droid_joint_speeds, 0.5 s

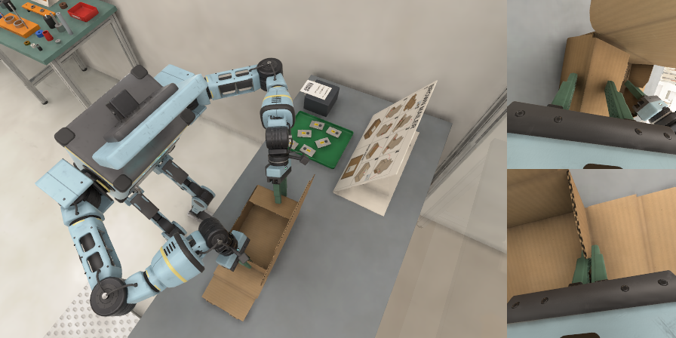R joints 117 30 -84 103 61 -82 67, 597 -97 838, 45 6 -89, 12 -99 -1, 3. L joints 128 51 -89 109 89 -54 73, 577 140 909, 38 -50 -78, 9 -82 57, 45. Torso joints 301. Base. Camera 814 -254 1864, -34 39 -86, 82 56 -7

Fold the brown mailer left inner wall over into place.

[0.00, 0.00, 0.00, 0.00, 0.00, 0.00, 0.00, 1.00, 0.11, -0.18, -0.08, -0.06, -0.11, -0.27, 0.09, 0.59, 0.000, 0.000, 0.000, 0.000]
